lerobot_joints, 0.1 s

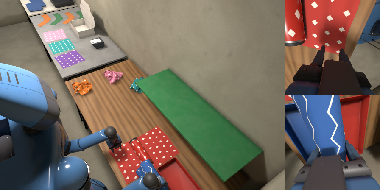R joints 14 2 126 5 -109 -101, 468 -295 131, 34 0 -94, 94 -1 34, 76. L joints -22 -7 123 -3 -111 -70, 377 105 56, 10 1 -99, -99 1 -10, 48. Torso joints 672. Base. Camera 135 -596 1348, 38 59 -72, 85 -52 2
{"right_j1.pos": 13.8, "right_j2.pos": 1.8, "right_j3.pos": 126.3, "right_j4.pos": 4.9, "right_j5.pos": -108.5, "right_j6.pos": -101.0, "right_grip.pos": 80, "left_j1.pos": -21.7, "left_j2.pos": -6.9, "left_j3.pos": 123.0, "left_j4.pos": -2.5, "left_j5.pos": -110.7, "left_j6.pos": -69.7, "left_grip.pos": 51, "t1.pos": 672.0, "forward.pos": 0.0, "left.pos": 0.0, "turn_left.pos": 0.0}

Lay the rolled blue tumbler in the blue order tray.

{"right_j1.pos": 14.1, "right_j2.pos": 1.8, "right_j3.pos": 126.5, "right_j4.pos": 5.2, "right_j5.pos": -108.7, "right_j6.pos": -101.0, "right_grip.pos": 72, "left_j1.pos": -21.8, "left_j2.pos": -6.9, "left_j3.pos": 123.0, "left_j4.pos": -2.6, "left_j5.pos": -110.7, "left_j6.pos": -69.6, "left_grip.pos": 51, "t1.pos": 672.1, "forward.pos": 0.0, "left.pos": 1.1, "turn_left.pos": 0.0}
